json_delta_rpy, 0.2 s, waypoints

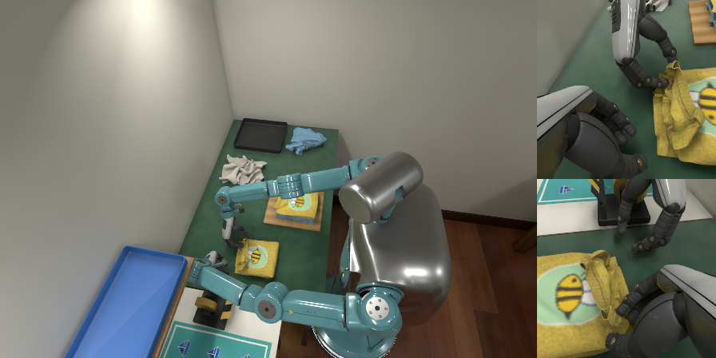R 564 -60 36, -61 1 -79, 49 79 -37, 26, tips 15 27 124, 21 67 125, 4 67 126. L 603 76 50, -45 -1 -89, -54 80 26, 26, tips 15 -26 124, 21 -67 125, 4 -67 126. Base. Camera 291 481 1195, 15 -60 -78, -98 -18 -5

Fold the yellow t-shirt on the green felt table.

{"right": {"position": {"x": 0.1, "y": 0.4, "z": 0.5}, "rotation": {"roll": -0.4, "pitch": 0.0, "yaw": -0.1}, "thumb": {"thumb_x": 0.2, "thumb_y": -0.5, "thumb_z": 0.1}, "index": {"index_x": -0.2, "index_y": -0.2, "index_z": 0.1}, "middle": {"middle_x": 0.0, "middle_y": 0.1, "middle_z": 0.0}}, "left": {"position": {"x": 8.3, "y": 9.8, "z": 8.4}, "rotation": {"roll": -0.8, "pitch": -5.5, "yaw": -1.0}, "thumb": {"thumb_x": 0.1, "thumb_y": 0.3, "thumb_z": 0.0}, "index": {"index_x": 0.0, "index_y": -0.2, "index_z": 0.0}, "middle": {"middle_x": 0.0, "middle_y": -0.1, "middle_z": 0.0}}, "base": {"forward": -0.3, "left": 0.0, "turn_left": 0.0}}
